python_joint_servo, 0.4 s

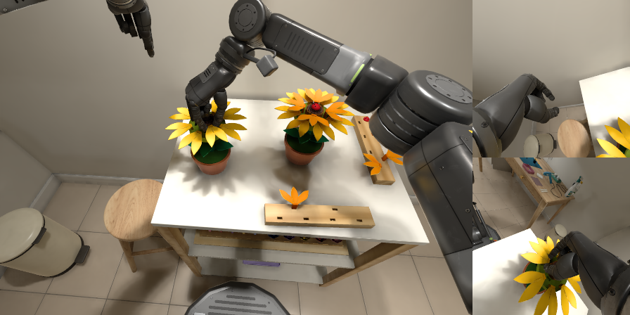R joints 91 5 -79 64 116 -80 -58, 462 102 998, -4 1 -100, -44 90 2, 2, tips 15 34 124, 16 57 126, 6 44 72, -9 40 64, -21 39 58. L joints 120 39 -109 80 78 -74 63, 622 264 1094, 0 0 -100, -94 -35 0, 8, tips 15 -31 125, 16 -63 125, 7 -44 74, -10 -41 66, -21 -39 59. Torso joints 276. Base. Head 5 49. Camera 97 8 1358, 61 5 -79, 8 -100 0
right.servo_j([1.586, 0.087, -1.373, 1.118, 2.031, -1.391, -1.010])
right.gripper.move(0.002)
right.move_thumb(0.015, 0.034, 0.124)
right.move_index(0.016, 0.057, 0.126)
right.move_middle(0.006, 0.044, 0.072)
right.move_ring(-0.009, 0.040, 0.064)
right.move_little(-0.021, 0.039, 0.058)
left.servo_j([2.094, 0.675, -1.895, 1.398, 1.361, -1.287, 1.101])
left.gripper.move(0.008)
left.move_thumb(0.015, -0.031, 0.125)
left.move_index(0.016, -0.063, 0.125)
left.move_middle(0.007, -0.044, 0.074)
left.move_ring(-0.010, -0.041, 0.066)
left.move_little(-0.021, -0.039, 0.059)
torso.move(0.276)
base.move(0.000, 0.000, 0.000)
head.move(0.082, 0.861)

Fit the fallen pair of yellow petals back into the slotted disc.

right.servo_j([1.572, 0.092, -1.371, 1.115, 2.032, -1.378, -0.992])
right.gripper.move(0.000)
right.move_thumb(0.015, 0.035, 0.124)
right.move_index(0.016, 0.055, 0.125)
right.move_ring(-0.010, 0.040, 0.064)
left.gripper.move(0.007)
left.move_index(0.015, -0.063, 0.126)
left.move_middle(0.007, -0.044, 0.073)
left.move_ring(-0.010, -0.041, 0.065)
